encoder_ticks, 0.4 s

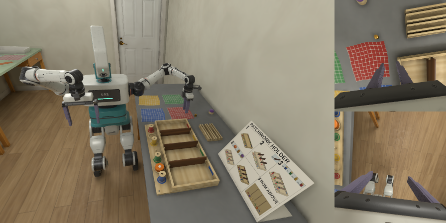R joints 134 22 -105 84 -50 98 -121, 430 -95 225, 0 0 -100, 0 -100 0, 128. L joints 57 127 -55 106 110 -92 72, 192 599 92, 0 1 -100, 100 -4 0, 43. Torso joints 216. Base. Camera 1269 115 803, -81 25 -53, 25 97 7
3576,2300,851,3002,1479,3160,670,128,2700,3498,1421,3249,3298,1001,2869,43,216,0,0,2048

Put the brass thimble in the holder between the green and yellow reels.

3576,2300,851,3002,1479,3161,670,128,2705,3474,1351,3065,3273,1008,2692,43,216,0,0,2048
